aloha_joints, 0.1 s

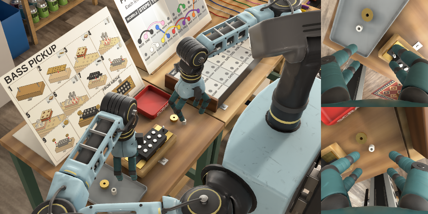R joints 89 57 -96 127 -92 84 7, 367 -169 70, -4 2 -100, -45 -89 0, 51, tips 18 -34 131, 19 34 131, -19 33 131, -19 -33 131. L joints 78 43 -81 120 -94 94 23, 378 107 87, -4 -3 -100, 60 -80 0, 61, tips 19 39 131, 19 -39 131, -19 -38 131, -19 38 131. Torso joints 638. Base. Camera -73 584 1016, 40 -55 -73, -80 -60 1
[1.368, 0.748, -1.422, 2.098, -1.648, 1.635, 0.408, 0.55, 0.019, 0.039, 0.131, 0.019, -0.039, 0.131, -0.019, -0.038, 0.131, -0.019, 0.038, 0.131, 1.553, 0.989, -1.676, 2.210, -1.606, 1.472, 0.121, 0.46, 0.018, -0.034, 0.131, 0.019, 0.034, 0.131, -0.019, 0.033, 0.131, -0.019, -0.033, 0.131, 0.638, 0.000, 0.000, 0.000]

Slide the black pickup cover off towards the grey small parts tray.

[1.389, 0.508, -1.425, 1.972, -1.685, 1.660, 0.970, 0.56, 0.019, 0.039, 0.131, 0.019, -0.039, 0.131, -0.019, -0.038, 0.131, -0.019, 0.039, 0.131, 1.579, 0.947, -1.638, 2.179, -1.579, 1.501, 0.665, 0.46, 0.018, -0.034, 0.131, 0.019, 0.034, 0.131, -0.019, 0.034, 0.131, -0.019, -0.033, 0.131, 0.641, 0.000, 0.000, 0.000]
